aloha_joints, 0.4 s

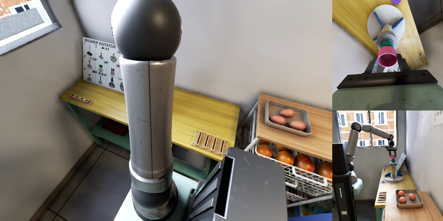R joints 77 13 16 100 6 54 -34, 307 -445 295, 23 -13 -96, 50 86 1, 53. Torso joints 425. Camera -37 80 711, 25 -58 -77, -92 -40 0
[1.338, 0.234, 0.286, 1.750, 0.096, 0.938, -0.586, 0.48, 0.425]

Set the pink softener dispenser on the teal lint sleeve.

[1.335, 0.242, 0.284, 1.768, 0.097, 0.914, -0.589, 0.44, 0.425]
